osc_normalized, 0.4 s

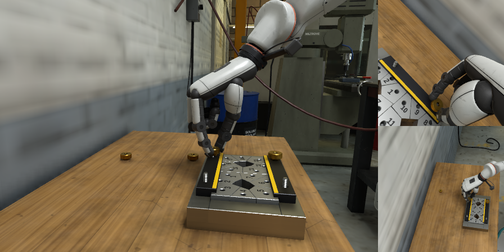R 569 11 76, 2 1 -100, 97 25 2, 0, tips 6 50 177, 39 77 178, 9 63 98, -14 59 88, -30 58 80. Base. Camera 520 618 243, 16 -97 -20, -99 -16 1

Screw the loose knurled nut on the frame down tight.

[0.000, 0.000, 0.000, 0.000, 0.000, 0.000, 1.00, 0.044, -0.028, -0.003, -0.021, 0.031, 0.004, 0.000, 0.000, 0.000, 0.000, 0.000, 0.000, 0.000, 0.000, 0.000, 0.000, 0.000, 0.000]
